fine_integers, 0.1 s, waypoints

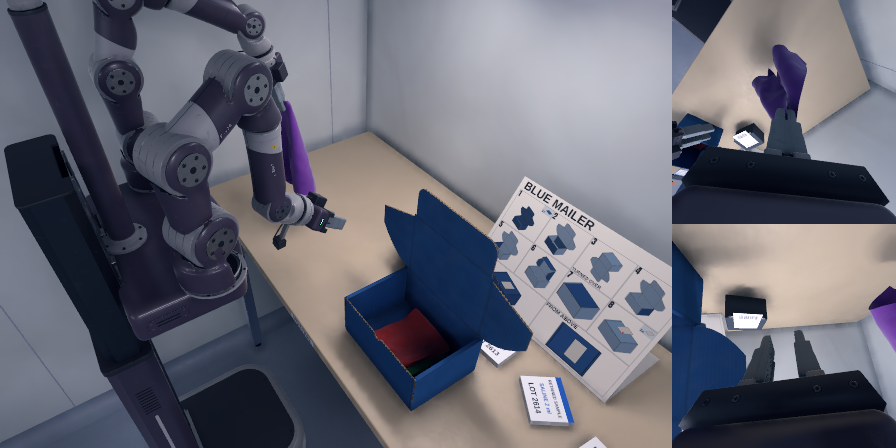R 384 -104 193, 74 15 -66, -23 97 -3, 30. L 402 178 369, 24 -1 -97, 78 60 19, 2. Base. Camera -64 -870 951, 38 65 -66, 85 -53 -3
38445,-10417,19305,-2755,22717,895,3019,40244,17769,36876,13021,26075,1499,175,0,0,0

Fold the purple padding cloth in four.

38460,-7825,18474,-3706,21354,1495,3019,39594,17858,36676,16712,24310,1773,0,5,54,4
